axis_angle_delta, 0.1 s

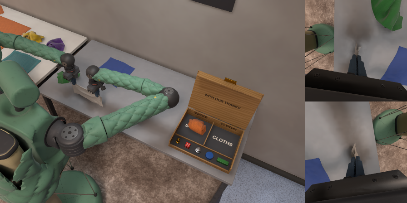R 535 -56 930, -1 0 -100, -99 11 1, 2. L 557 145 931, 0 0 -100, 99 -11 0, 2. Base. Camera -353 -814 2258, 58 23 -78, 42 -91 4

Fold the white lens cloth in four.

right position: 0.8 -0.1 -0.5; rotation: -0.10 1.00 0.00 1.6; gripper: 0.0
left position: 0.8 -0.1 -0.5; rotation: 0.18 0.98 0.01 1.8; gripper: 0.0
base: 0.0 0.0 0.0
